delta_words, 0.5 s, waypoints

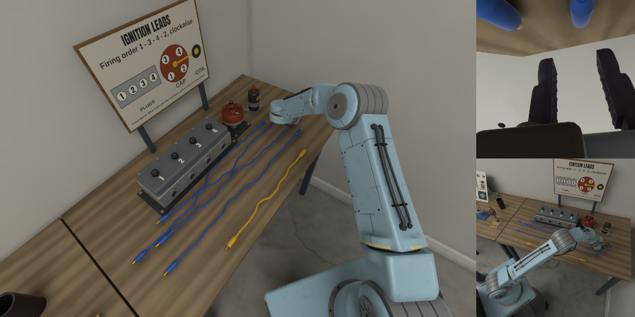R 220 659 713, 50 69 52, -72 0 69, 32. Base. Camera 711, -5 79 61, 100 6 0

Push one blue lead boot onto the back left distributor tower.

R left 10 down 33 away 12 tipaway 0 close 9 B500500500
